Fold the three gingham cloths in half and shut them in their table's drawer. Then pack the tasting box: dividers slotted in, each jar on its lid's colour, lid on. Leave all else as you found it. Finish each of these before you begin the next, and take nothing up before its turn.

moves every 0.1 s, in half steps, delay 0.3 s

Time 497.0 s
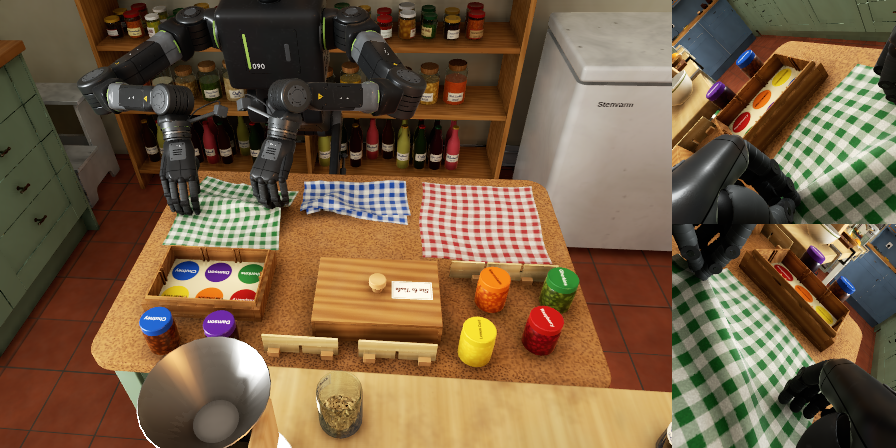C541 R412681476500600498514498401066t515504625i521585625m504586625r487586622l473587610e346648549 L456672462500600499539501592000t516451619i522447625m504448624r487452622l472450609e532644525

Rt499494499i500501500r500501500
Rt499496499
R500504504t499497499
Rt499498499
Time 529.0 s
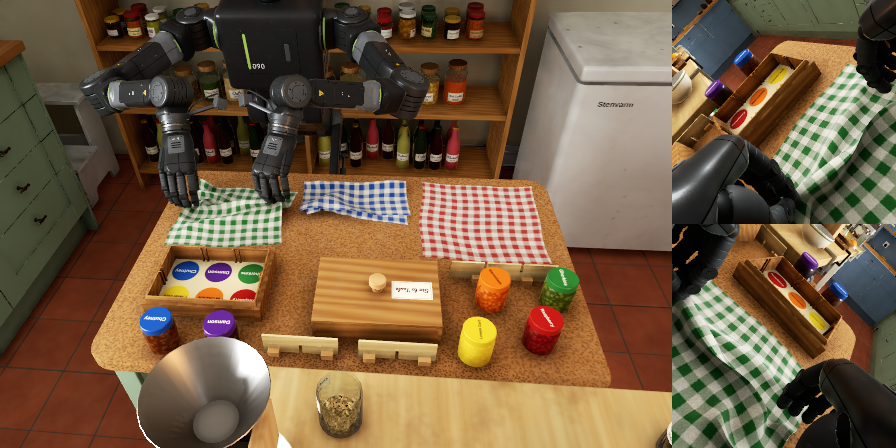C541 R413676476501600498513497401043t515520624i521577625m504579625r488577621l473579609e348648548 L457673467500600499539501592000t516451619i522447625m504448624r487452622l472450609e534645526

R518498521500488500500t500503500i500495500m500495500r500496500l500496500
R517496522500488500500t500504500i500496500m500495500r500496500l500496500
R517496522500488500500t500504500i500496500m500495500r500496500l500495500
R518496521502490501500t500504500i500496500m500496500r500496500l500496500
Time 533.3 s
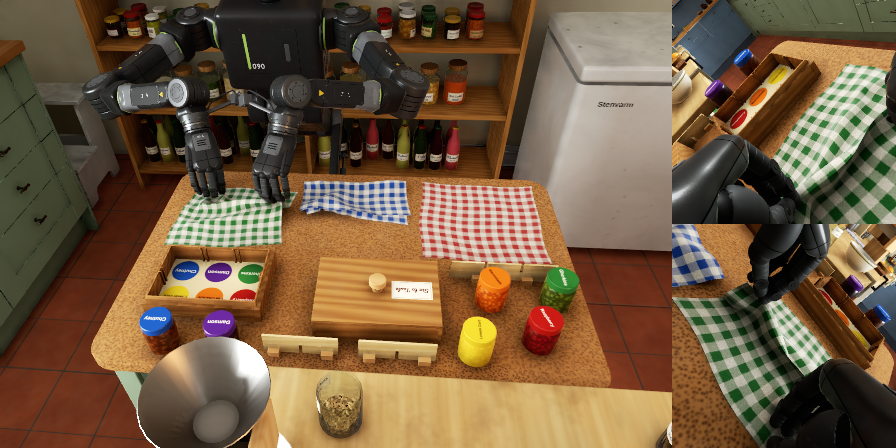C541 R423682486500600499531499405006t514537625i521557625m504557625r488558622l473560610e348651548 L457673467500600499539501592000t516451619i522447625m504448624r487452622l472450609e534645526

Rm500501501
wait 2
R499500502t501500499
hold
R501502503
R499502506
R498502511t500500501
R497502512
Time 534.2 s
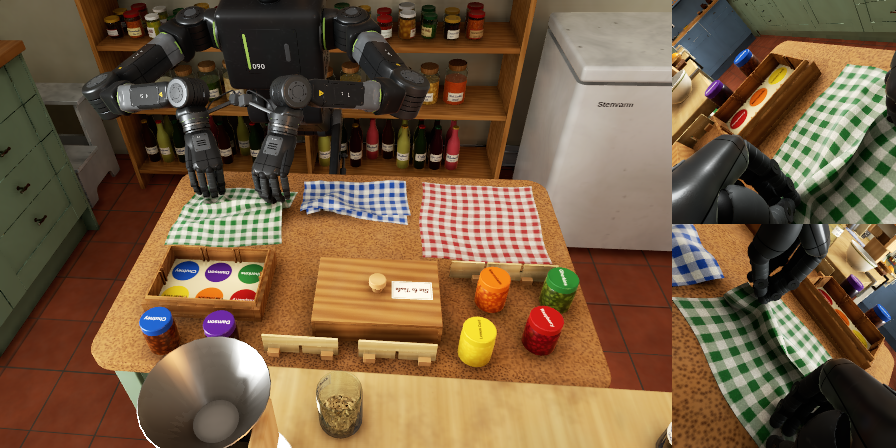C541 R423682486500600499532499405006t516536624i521557625m504557625r488558622l473560610e348651548 L457673467500600499539501592000t516451619i522447625m504448624r487452622l472450609e534645526

R498502515m500499500
R498502515
R497502517t499500500
R497502517m500497499
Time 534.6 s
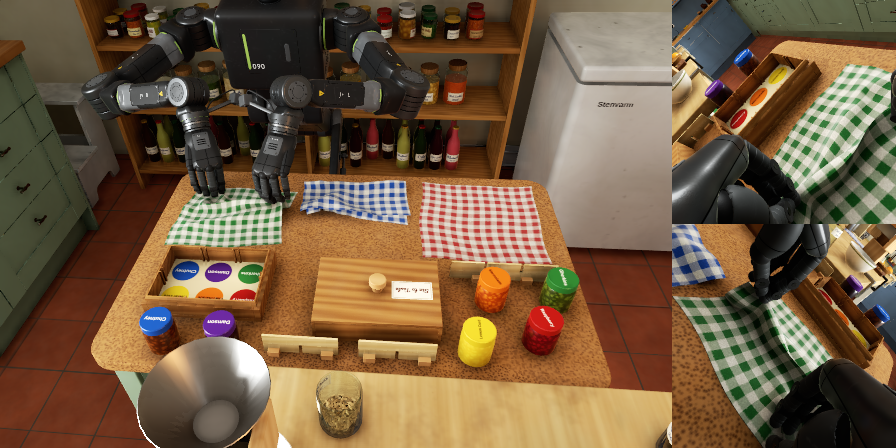C541 R423681487500600499532499405007t516537624i521557626m504559626r488558622l473560610e348651548 L457673467500600499539501592000t516451619i522447625m504448624r487452622l472450609e534645526

R497502517
R498502515
R498502515m500497499
R498502515
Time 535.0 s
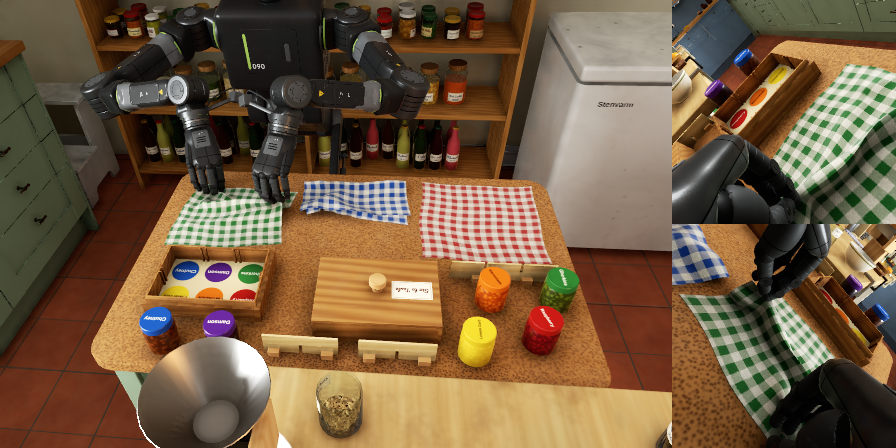C541 R422681489500600499532499405007t515537625i521557626m504559626r488558622l473560610e346651549 L457673467500600499539501592000t516451619i522447625m504448624r487452622l472450609e534645526

R498502515m501497499
R498502515m501497499
R499502516
R498502518m500497500
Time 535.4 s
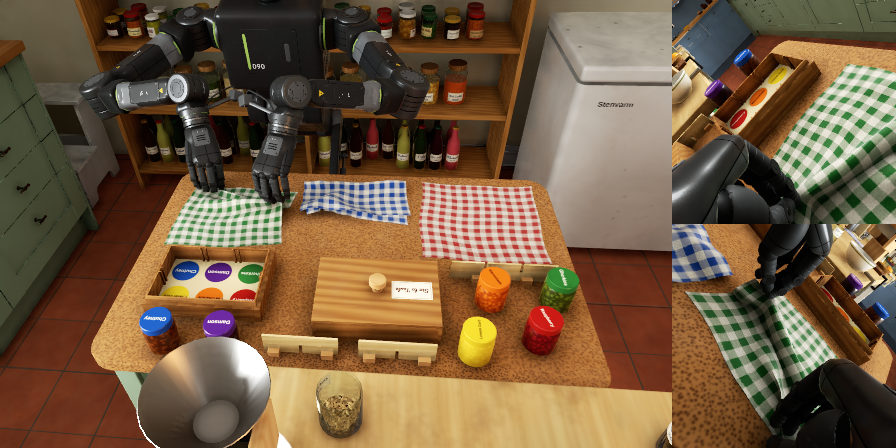C541 R422681491500600499531499405006t515537625i521557626m504558625r488558622l473560610e345652550 L457673467500600499539501592000t516451619i522447625m504448624r487452622l472450609e534645526

R498502518m500497500
R497502517
R498504515m500496499
R498504515
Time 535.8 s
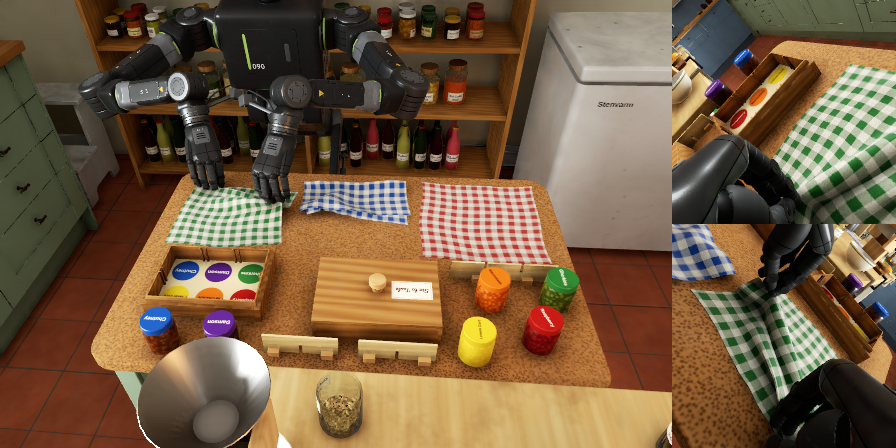C541 R421681493500600499531499405006t515537625i521557626m504558626r488558622l473560610e344652551 L457673467500600499539501592000t516451619i522447625m504448624r487452622l472450609e534645526

R497502517
R497502517m500496498
R497502517m500496498
R498502515
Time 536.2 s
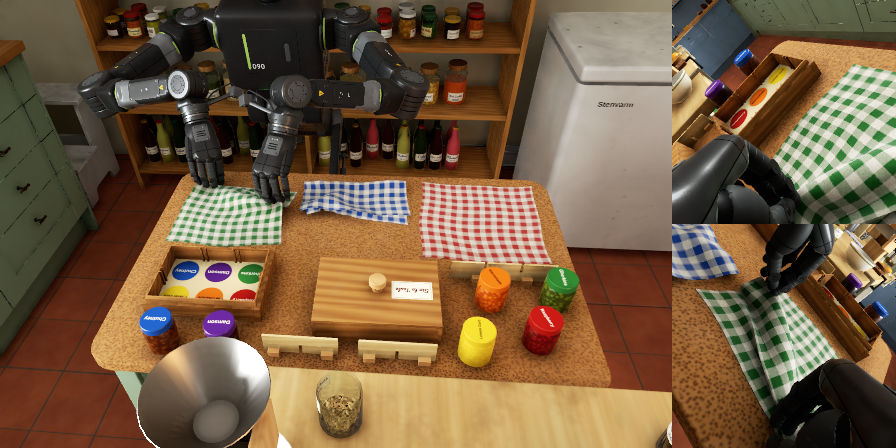C541 R421681495500600498531499405006t515537625i521557626m504558626r488558622l473560610e343652552 L457673467500600499539501592000t516451619i522447625m504448624r487452622l472450609e534645526

R498502515
R500502512m500502501
Rm500503501
Ri500496499
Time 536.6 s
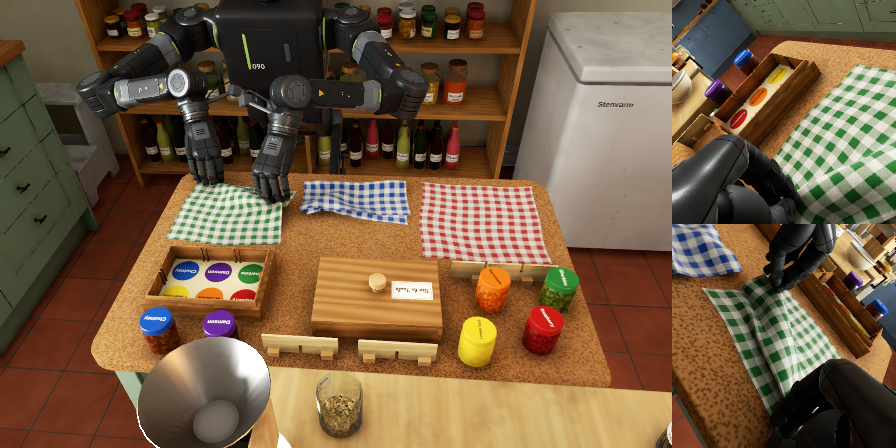C541 R421681498500600499531499405005t515537625i521559626m504554624r488558622l473560610e342652553 L457673467500600499539501592000t516451619i522447625m504448624r487452622l472450609e534645526

hold
Ri500495498
R500500504t500499500m500501500r500501500l500501500
R500492504
R500480504t500498500i501498499m500502500r500502500l500502500
R501468503i500501500
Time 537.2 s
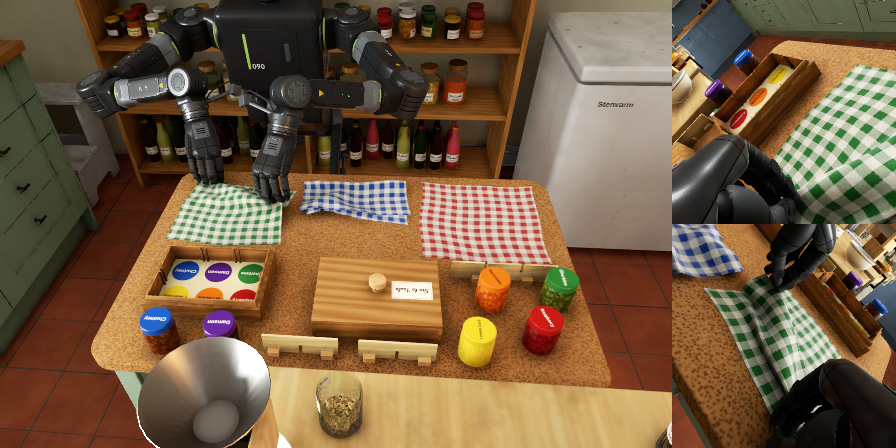C541 R420681498500600499531499405007t515537625i521559626m504557625r488558622l473560610e342652553 L457673467500600499539501592000t516451619i522447625m504448624r487452622l472450609e534645526

R502466501t500497500i500505501m500503500r500502500l500502500
R502470501m500502500
R500478500t500497500i500505501m500503501r500503500l500503500
R498488499m500502500
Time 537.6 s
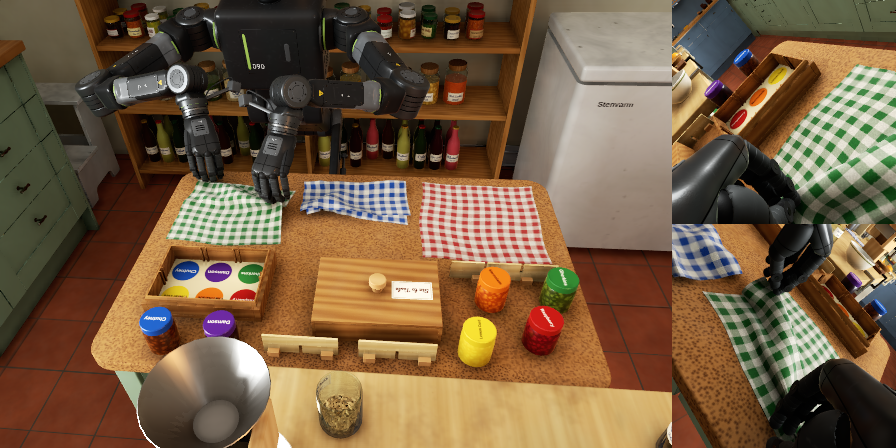C541 R420679499500600499531500405007t515535625i521556624m504559625r488559622l473561610e342651553 L457673467500600499539501592000t516451619i522447625m504448624r487452622l472450609e534645526

R498496496t501497500i500504500m500503500r500504500l500504500
R497498493500502500500
R496496488500504500500t500497500i500503500m500503500r500503500l500503500
R493496484500506500500t500497500i500502500m500503500r500502500
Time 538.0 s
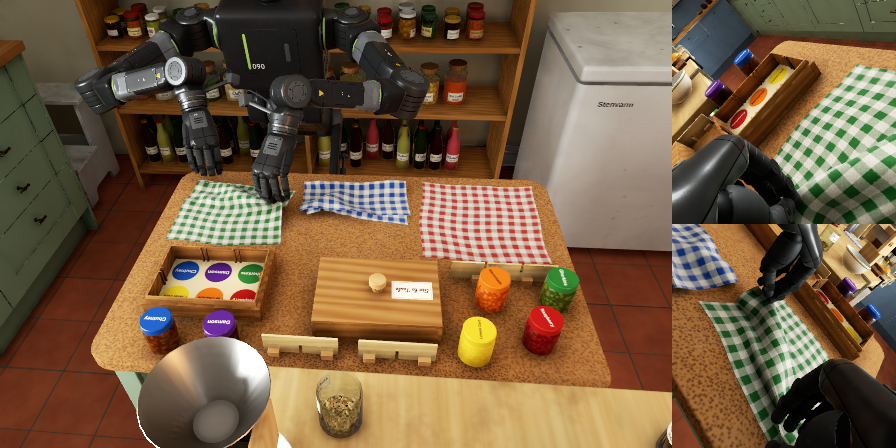C541 R420675499500600499531499405015t514532625i521562626m504562625r488562622l473564610e342649552 L457673467500600499539501592000t516451619i522447625m504448624r487452622l472450609e534645526

R492496479500506500500t500496500i500503500m500504500r500503500l500503500
R489498476498508499500
R489498472498508499500t500497500i500503500m500503500r500503500l500504500
R486498470500510500500t500497500i500503500r500503500
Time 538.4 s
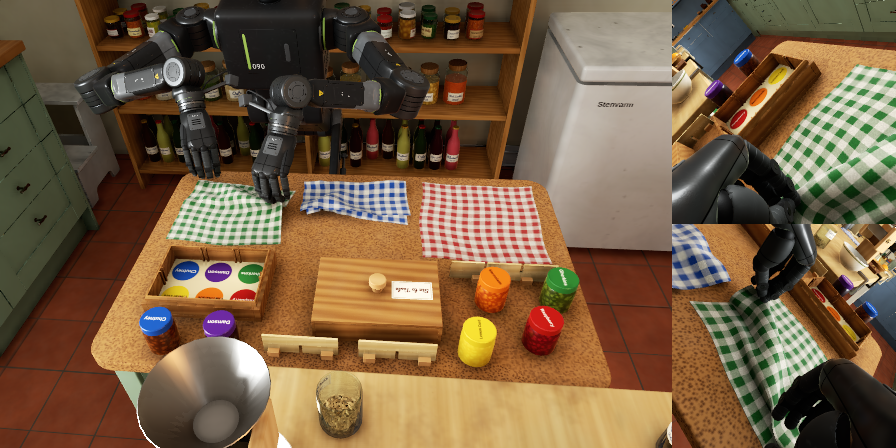C541 R419675496500600500529500404022t515529625i521565625m504565625r488566622l473568610e343649551 L457673467500600499539501592000t516451619i522447625m504448624r487452622l472450609e534645526

R488496467500510500500t500497500i500504500m500503500r500504500l500504500
R485496464500512500500t500497500
R484498462498512499500t500497500i500503500m500503500r500503500l500503500
R482498458498514499500t500497500i500502500m500503500r500502500
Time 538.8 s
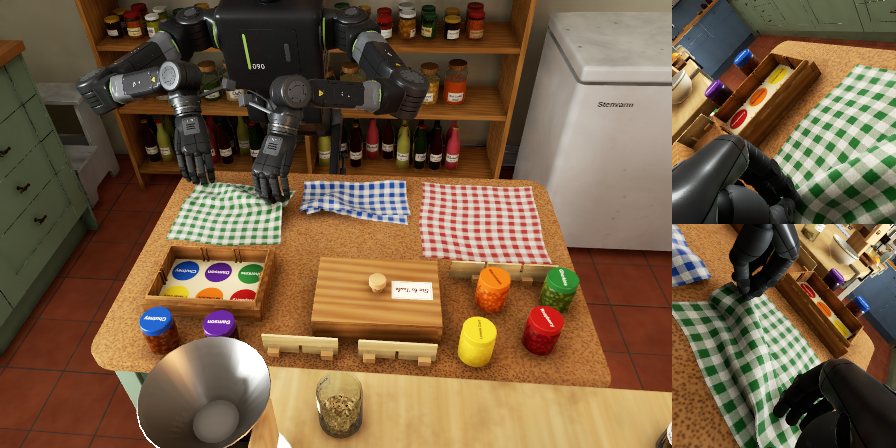C541 R417675491500600500524499403029t515525624i521569625m504569625r488569622l472572610e344649551 L457673467500600499539501592000t516451619i522447625m504448624r487452622l472450609e534645526

R483498459498514499500t500497500i500503500m500503500r500503500l500503500e511492490
R486496465500512500500i500502500r500502500
R492498476499508502500
R496498488
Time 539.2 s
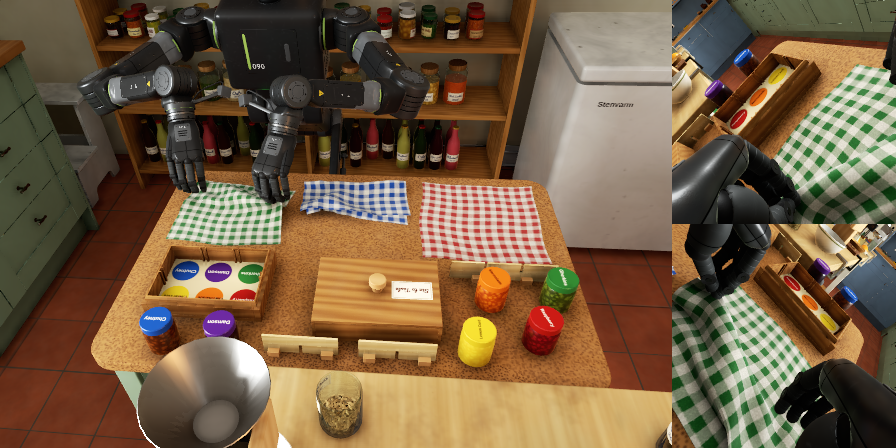C541 R414675483500600499517499401036t515522624i521572625m504572625r488573622l472575610e346649549 L457673467500600499539501592000t516451619i522447625m504448624r487452622l472450609e534645526

hold
hold
hold
R501500503t500499500i500501500m500501500r500501500
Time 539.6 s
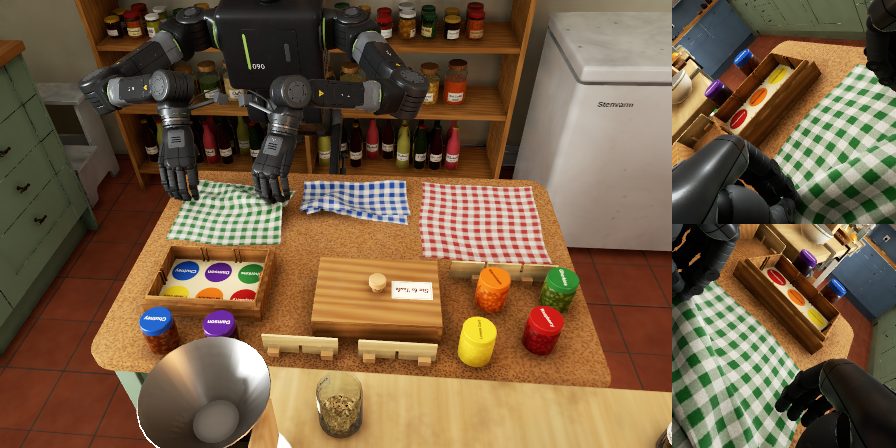C541 R412675478500600499511499401040t515520624i521574625m504574625r488575622l472577610e347647548 L457673467500600499539501592000t516451619i522447625m504448624r487452622l472450609e534645526

R500502500t500497500i500502500m500502500r500502500l500502500
R500504496498498499500i500502500m500502500
R501506494i500502500m500502500r500502500l500502500
R501506494498498499500t501498500i500502500m500502500r500502500l500502500
R501508494i500502500m500502500r500502500l500502500
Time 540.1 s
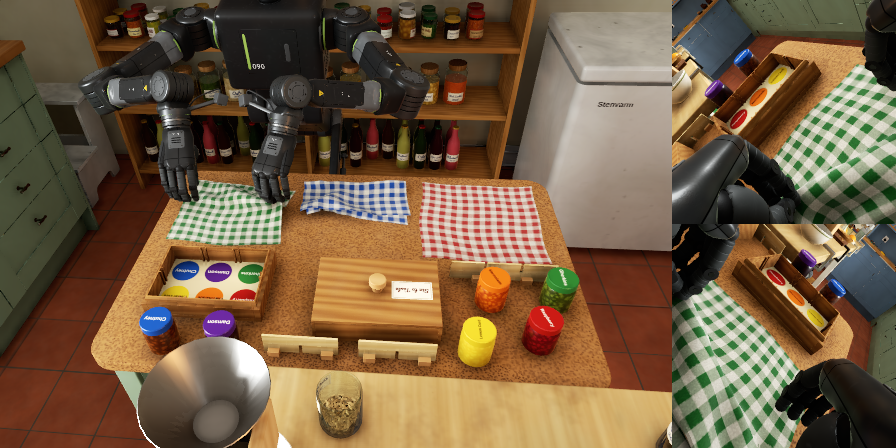C541 R412675477500600499511499401043t515518624i521576625m504576625r488576622l472578610e347647548 L457673467500600499539501592000t516451619i522447625m504448624r487452622l472450609e534645526

R500508493498498499500t500497500i500503500m500503500r500503500l500503499
R500508493r500502500
R500506493497498501500t500497500i500503500m500503500r500503500l500503500
R501506494
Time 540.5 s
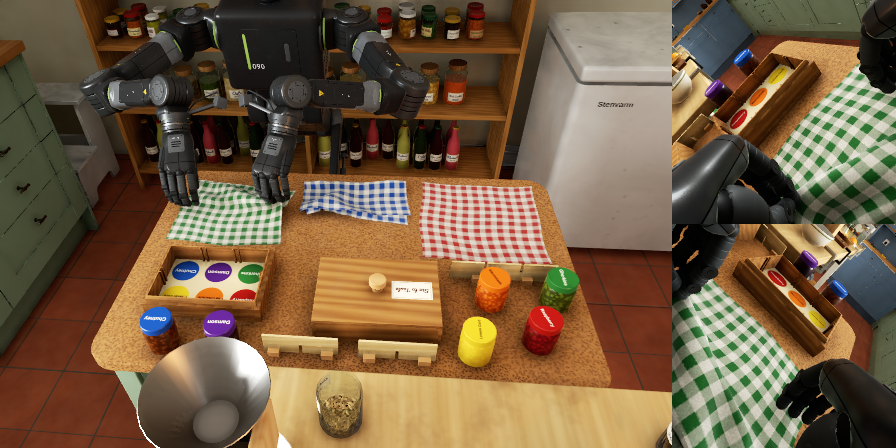C541 R412677476501600498512498401047t515516624i521578625m504578625r488579622l472580610e347648548 L457673467500600499539501592000t516451619i522447625m504448624r487452622l472450609e534645526

R503506495t500497500i500502500m500502500r500502500l500502500
R502504497500498500500t500498500
Rr500501500
hold
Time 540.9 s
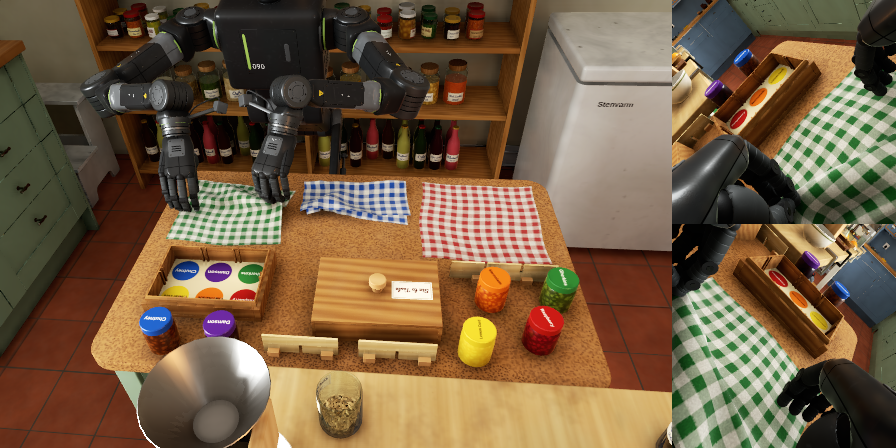C541 R412678474500600497513497401053t515513624i521581625m504581625r488582622l472584609e348649548 L457673467500600499539501592000t516451619i522447625m504448624r487452622l472450609e534645526

hold
R499498502
R499502502
R499504502
R499506502
R500506500
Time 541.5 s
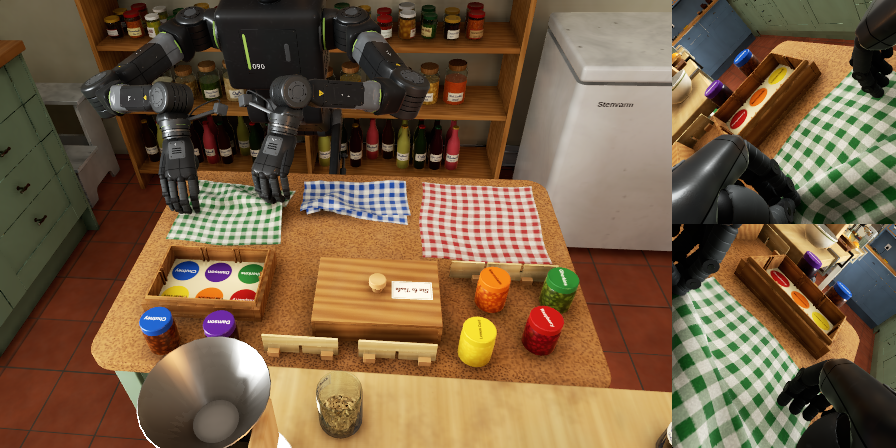C541 R412679474501600497514497401056t515511624i521582625m504582625r487583622l472585609e348650547 L457673467500600499539501592000t516451619i522447625m504448624r487452622l472450609e534645526

R502506501
R502506501
R501506503
R499506502
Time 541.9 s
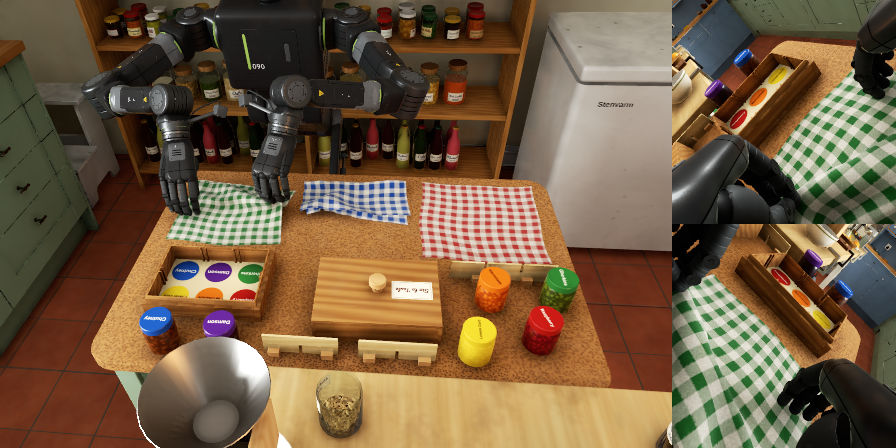C541 R412680473501600497514497401056t515511624i521582625m504582625r487583622l472585609e348650548 L457673467500600499539501592000t516451619i522447625m504448624r487452622l472450609e534645526

R501498503
hold
hold
R499498502
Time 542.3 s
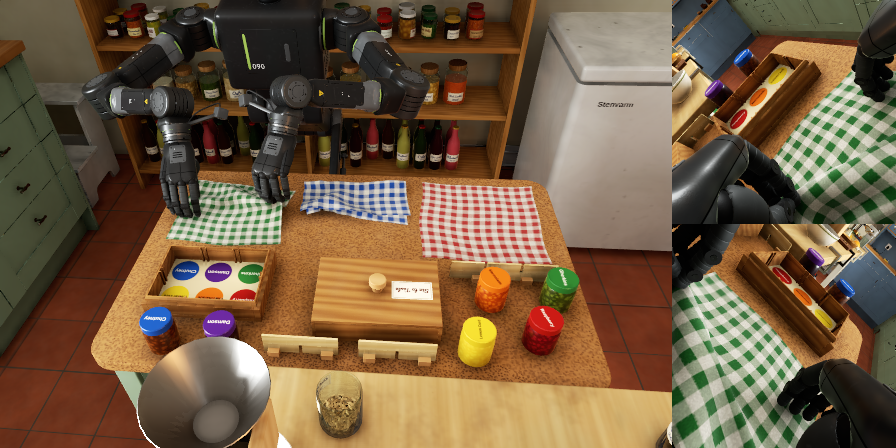C541 R412681473501600497514497401056t515511624i521582625m504582625r487583622l472585609e348651548 L457673467500600499539501592000t516451619i522447625m504448624r487452622l472450609e534645526

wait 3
R499500502
R499502502
R501506503
hold
R501508503
R499508502
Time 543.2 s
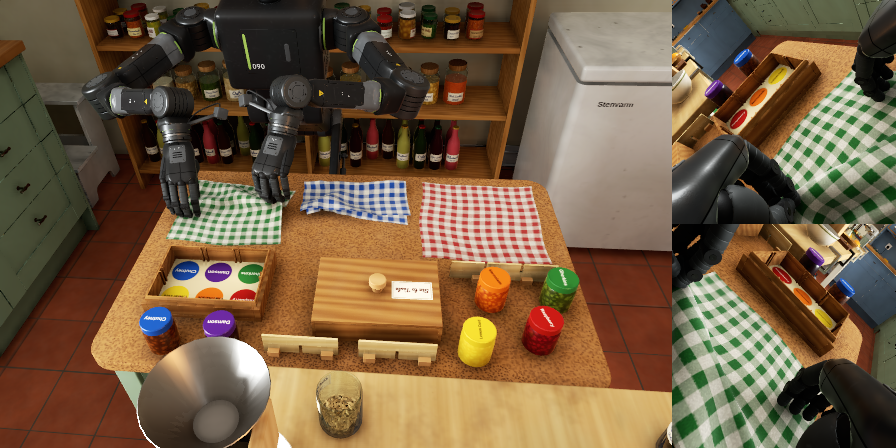C541 R412681473501600497514497401056t515512624i521582625m504582625r487583622l472585609e348651548 L457673467500600499539501592000t516451619i522447625m504448624r487452622l472450609e534645526

Rt501499500
Rt501500500i500499500m500499500r500499500l500499500
Rt500504500i500498500r500494500l500494500
Rt500508500i500496500m500498500
Rt501512499i500494499m500497499r500495500
Rt501511499l501498500
Rt501514499i500495500m500497500r500498500l501497500
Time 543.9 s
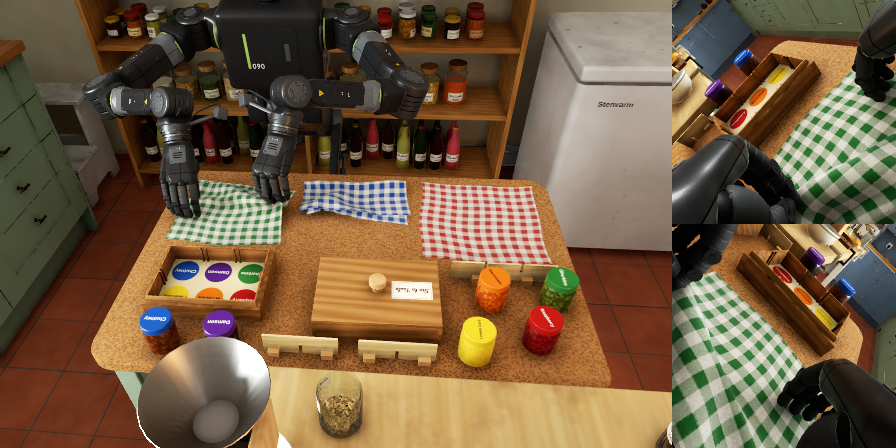C541 R412682473501600498514498401055t515512624i521581625m504581625r487581622l472583609e348651548 L457673467500600499539501592000t516451619i522447625m504448624r487452622l472450609e534645526

Rt501512499i500498500r500498500
Rt501515498i500496500m500497500r500497500l500497500
R499506497t501514499m500497500r500497500
Rt501516498i500497499m500497499r500497500l500498500
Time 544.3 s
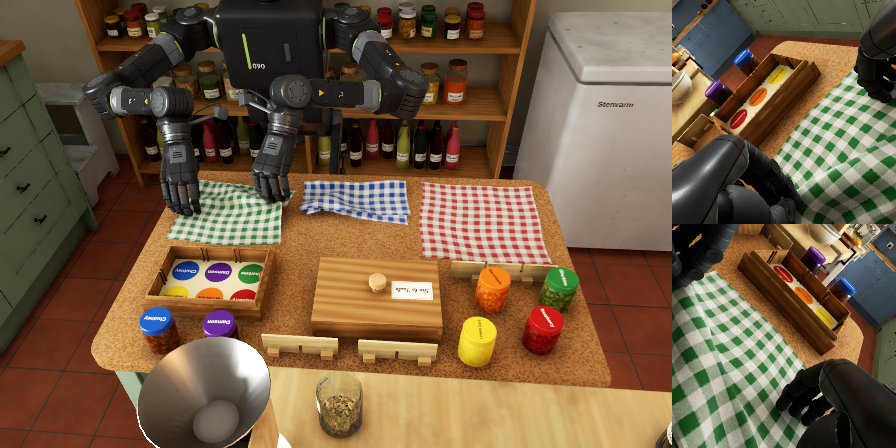C541 R412682474501600498514498401048t515514624i521575625m504578625r488576622l473578609e348651548 L457673467500600499539501592000t516451619i522447625m504448624r487452622l472450609e534645526

Rt501513499i500498500m500497500r500497500l500497500
Rt501513498i500498500m500497500
Rt501510498r500498500l500497500
Rt501513498i500497500m500497500r500498500l500497500
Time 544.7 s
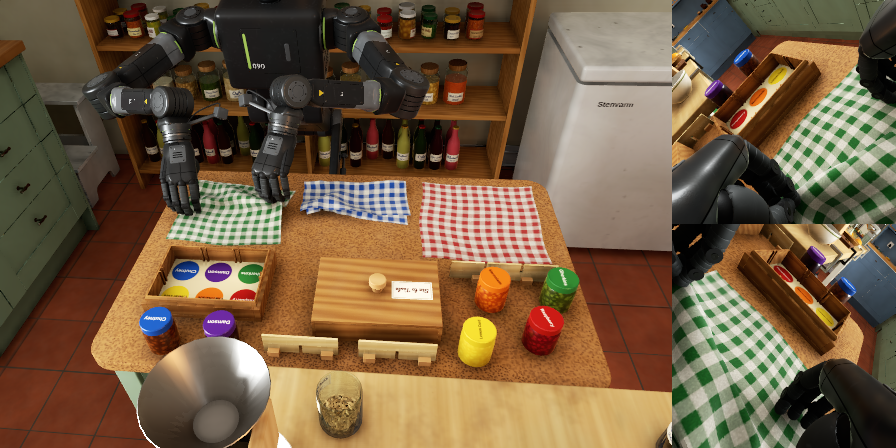C541 R412682474501600498514498401040t515518624i521571625m504575625r488572622l473575609e348651548 L457673467500600499539501592000t516451619i522447625m504448624r487452622l472450609e534645526

Rt501510499r500497500
Rt501514498i500496500m500497500l500498500
Rt501511498m500497500r500497500l500498500
Rt501512497i500496499m500497499r500497500l500497500
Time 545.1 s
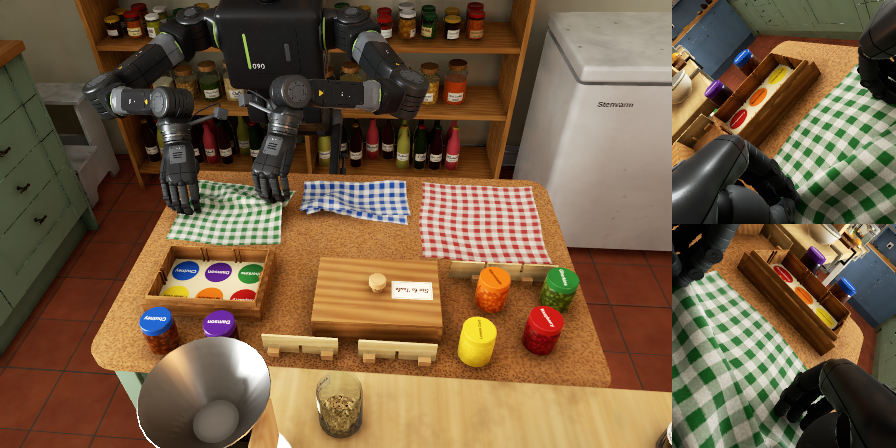C541 R412682474501600498514498401032t515523623i521569625m504572625r488570622l473571609e348651548 L457673467500600499539501592000t516451619i522447625m504448624r487452622l472450609e534645526

R500506500t501507499m500497500r500497500l500497500
Rr500497500l500497500
Rt500503500i500500501
R500506500t501510498i500497500m500497500r500498500l500498500
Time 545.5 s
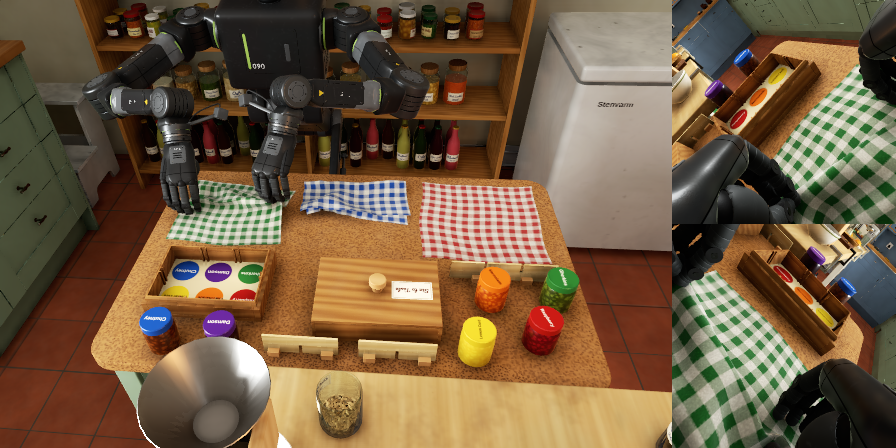C541 R412682474501600498514498401021t515531623i521564624m504568624r488566622l472568609e348651548 L457673467500600499539501592000t516451619i522447625m504448624r487452622l472450609e534645526

Rt501509498l500498500
R500508500t501507499r500498500l500498500
Rt500502500i500500501r500497500l500497500
Rt500498501i500501501
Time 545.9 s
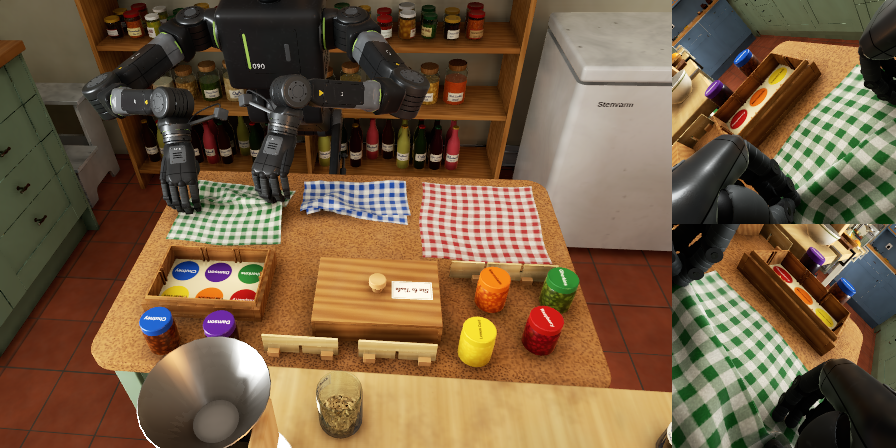C541 R412682474501600497514497401017t515532623i521563624m504566625r488563622l472565609e348651548 L457673467500600499539501592000t516451619i522447625m504448624r487452622l472450609e534645526

Rt500497501i500502501
Rt500496501r500499500l500499500
Rt500495502
R499506502i500503501m500500501
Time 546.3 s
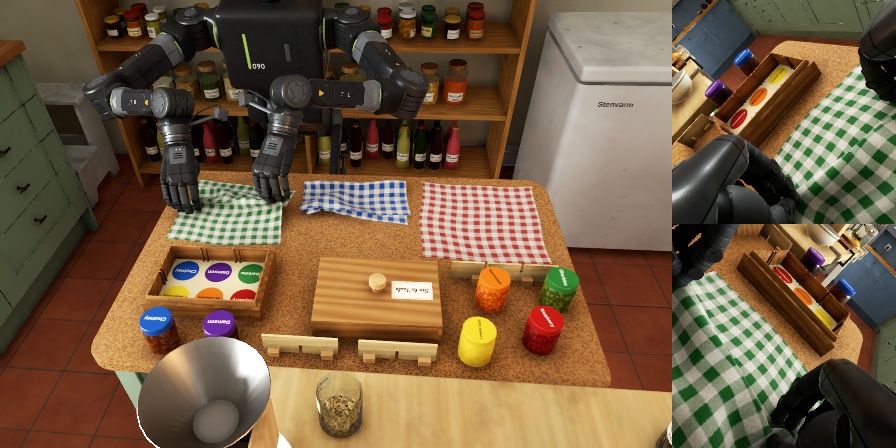C541 R412682473501600497514497401010t516537622i521560624m504564624r488559622l472561609e348651548 L457673467500600499539501592000t516451619i522447625m504448624r487452622l472450609e534645526

R499504502503500499500
R499504502504500500500r500499500l500499500
R501506503504500500500i500501500
Rt499496501r500499500l500499500
R500504504m500500501
R500504504502500501500t499495501r500501500l500502500
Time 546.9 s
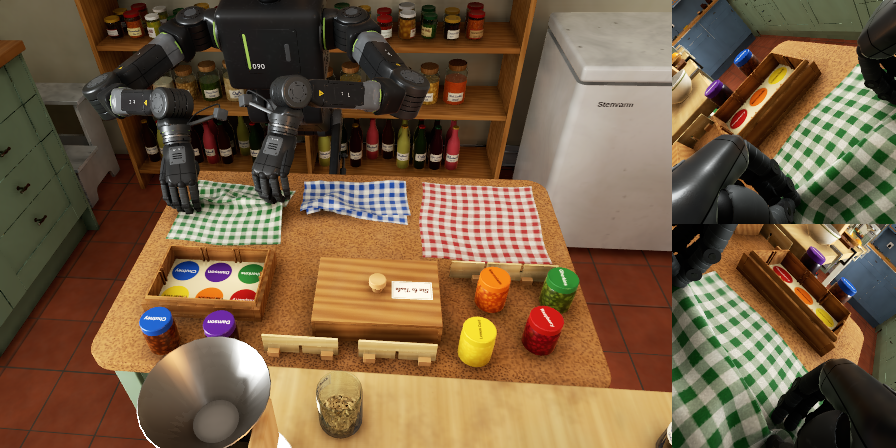C541 R412682473501600498514498401011t516536623i521561625m504563625r488559622l472561609e348651548 L457673467500600499539501592000t516451619i522447625m504448624r487452622l472450609e534645526

Rr500504500l500504500
Rt500495501i500501501r500506500l501505500
Rt500497501i500502501r500502500l501502500
Rt500502500i500499500m500499500r500496500l500496500
R499506506t500507499i500497499m500497499
Rt501508498i500496499
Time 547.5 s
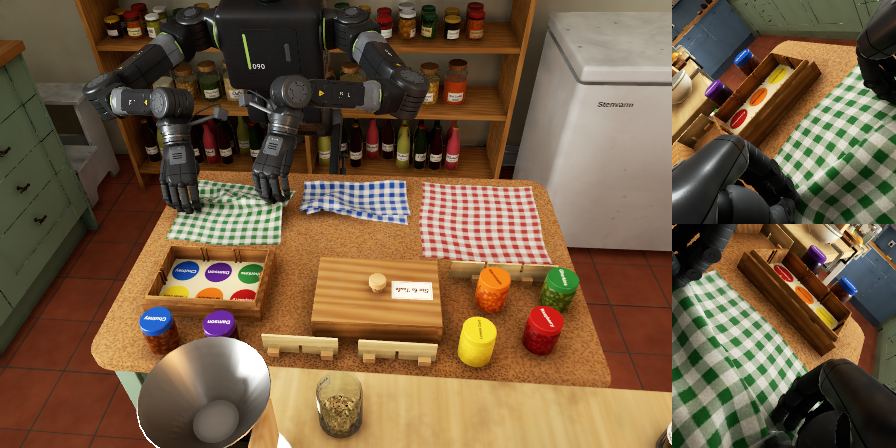C541 R412682473500600499514499401014t515534623i521562625m504563625r488562622l472564609e349651547 L457673467500600499539501592000t516451619i522447625m504448624r487452622l472450609e534645526

R500504504t501510497i500495498m500496498
Rt501512496i500495499m500495499r500499500l500499500
R501504503t501511496i500494498m500495499
Rt501516493i499492497m500493498
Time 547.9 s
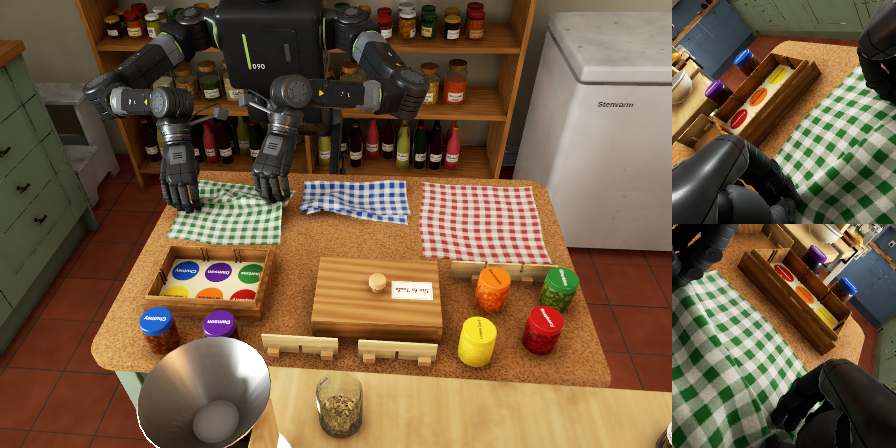C541 R412682474500600499514499401010t515536623i521560625m504562625r488558622l472560609e348651548 L457673467500600499539501592000t516451619i522447625m504448624r487452622l472450609e534645526

Rt502518492i499490496m500492498r500499500l500499500
Rt502519491i499488496m500492497
R500504504t502520490r500499500l501499500
R499506506i499486495m501492497r500498500l501498500
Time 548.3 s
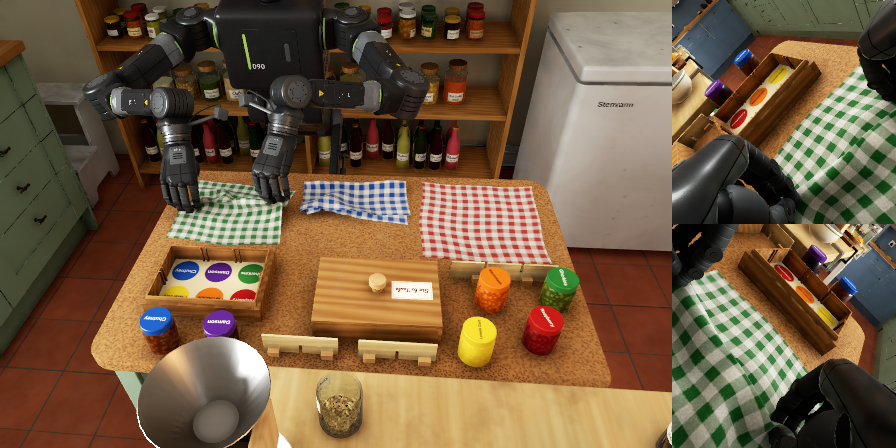C541 R412682474500600499514499401000t516543621i521558624m504560624r488557622l472559609e349651548 L457673467500600499539501592000t516451619i522447625m504448624r487452622l472450609e534645526

Rt502521490
hold
Rm500493498r500499500l500499500
Rt503521489i500484494r500499500
Rt503522489l500499500
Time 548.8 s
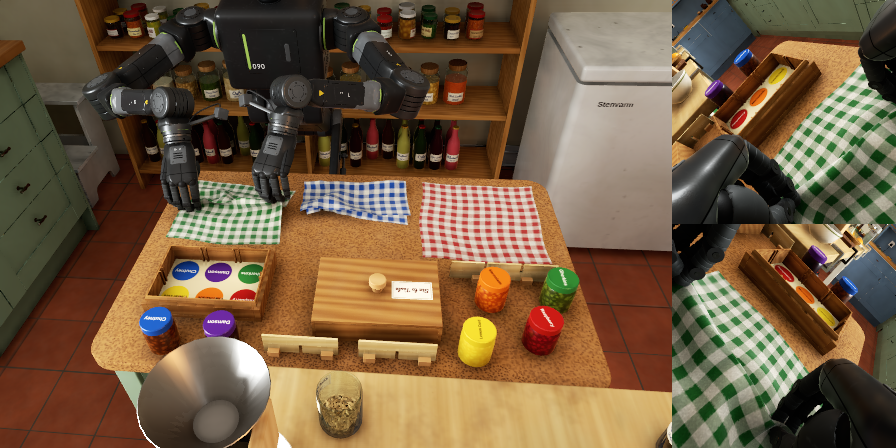C541 R413682474501600499514498401000t516544622i520559625m504557624r488555622l473557609e348651548 L457673467500600499539501592000t516451619i522447625m504448624r487452622l472450609e534645526

R498504503m501493497r500499500l500499500
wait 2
R498500503
R498494503502502501500
R499484502 L499496502500502500500
R500474500502502501500
R501468498 L502494501500502500500
R501470498 L502494501
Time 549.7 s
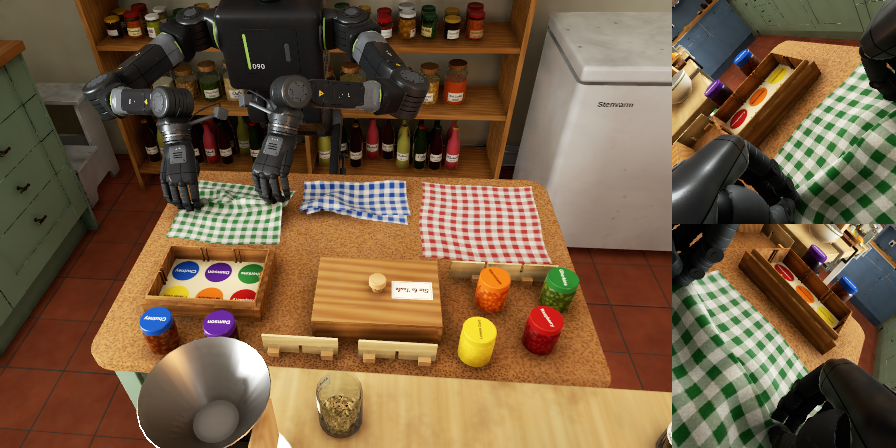C541 R412682474500600499514499401000t516544622i520559625m504557625r488553622l473555609e348651548 L457673467500600499539501592000t516451619i522447625m504448624r487452622l472450609e534645526

R501470498502500501500 L502492501
R499470497 L499492502
R500472496 L499492502500502500500
R500472496 L500490500
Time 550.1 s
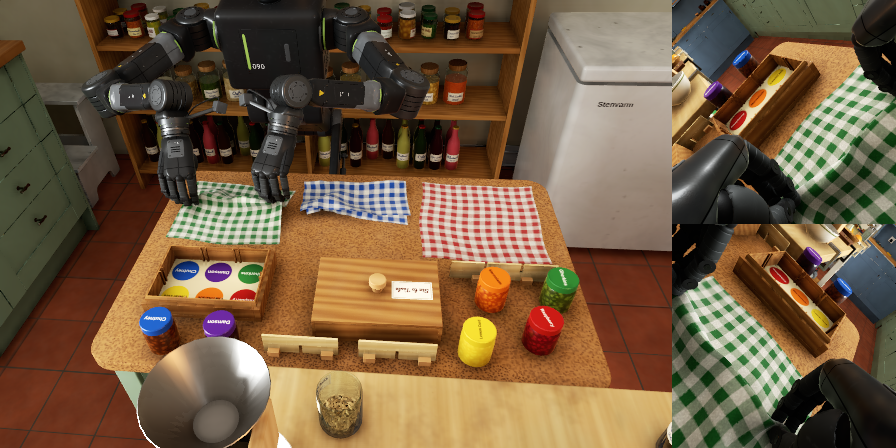C541 R412677474500600500513500401000t516544622i520559625m505557625r488553622l473555609e349649547 L457672467500600500540501592000t516451619i522447625m504448624r487452622l472450609e534645526

R499472494 L501486498500500500500
R499472494500498500500i500483494 L499482497500498500500
R499472494 L499478497500496500500
R500472493500496500500m500492497r500499500 L499474494
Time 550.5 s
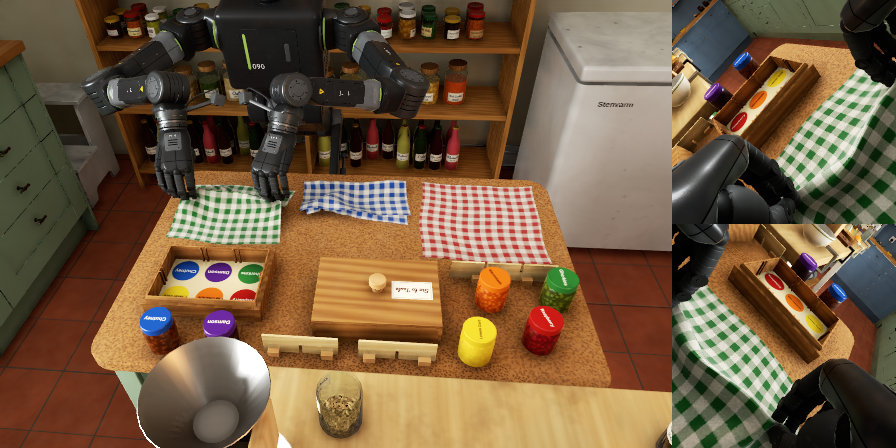C541 R412672473499600501513501401000t516544622i520559625m505557625r488553622l473555609e351646545 L457671466500600500540500591000t516451619i522447625m504448624r487452622l472450609e534644526

R499472490t502523489l500499500 L500470493500496500500
R499474490500496500500 L501468491500496500500
R497472489t502524488i498483493r500499500 L500468493
R497472489498496499500m500492496l500499500 L499470490500498500500
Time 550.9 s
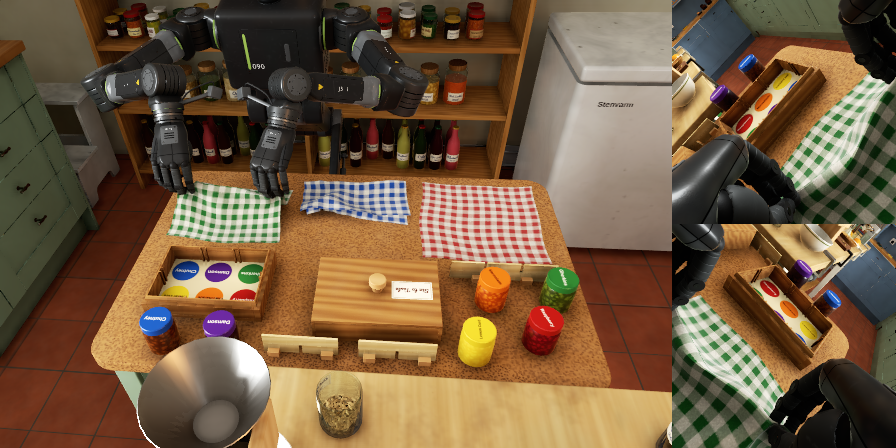C541 R412667471499600501514501401000t517544622i522558625m504556625r488553622l473555609e352643544 L457667465500600500539500592000t516451619i522447625m504448624r487452622l472450609e533642525

R497474489 L498470492500498500500
R497476489 L499472490
R497474489 L499474490
R496474488 L500474488
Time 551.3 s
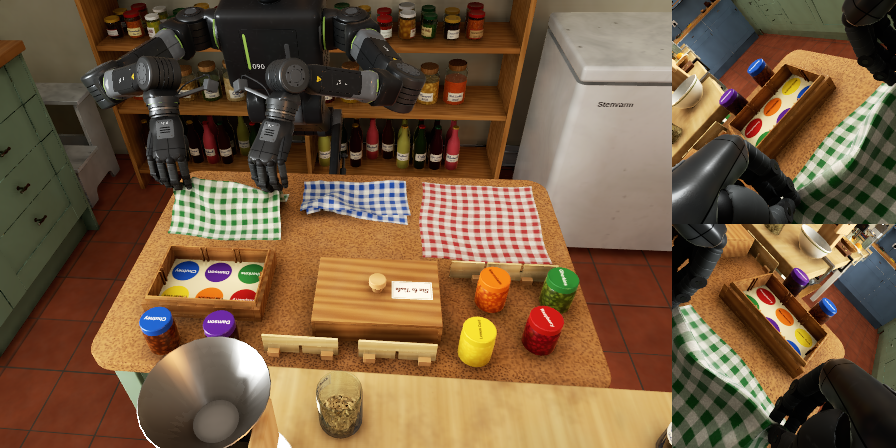C541 R411662469499600501516501401000t517544622i523559626m504556625r488552622l472554609e353641543 L457662463500600500537500593000t516451619i522447625m504448624r487452622l472450609e531639524

R496474488 L497474489
R496476488 L497476489
R496474488 L496476488
R494476487 L498474485
